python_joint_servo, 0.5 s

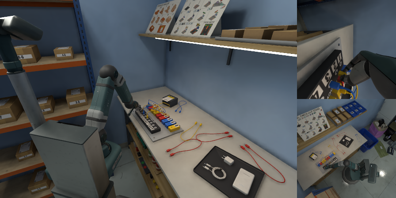R joints 4 29 122 -30 -58, 639 -66 70, 47 -55 -69, 78 62 4, 1, tips 14 36 124, 16 58 126, 6 45 63. Torso joints 603. Base. Camera -438 -438 742, 86 25 -45, 26 -96 -3
arm.servo_j([0.078, 0.510, 2.136, -0.521, -1.016])
arm.gripper.move(0.001)
arm.move_thumb(0.014, 0.036, 0.124)
arm.move_index(0.016, 0.058, 0.126)
arm.move_middle(0.006, 0.045, 0.063)
torso.move(0.603)
base.move(0.000, 0.000, 0.000)

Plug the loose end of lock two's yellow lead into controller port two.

arm.servo_j([0.066, 0.506, 2.162, -0.547, -1.009])
arm.gripper.move(0.000)
arm.move_thumb(0.018, 0.051, 0.118)
arm.move_index(0.019, 0.041, 0.119)
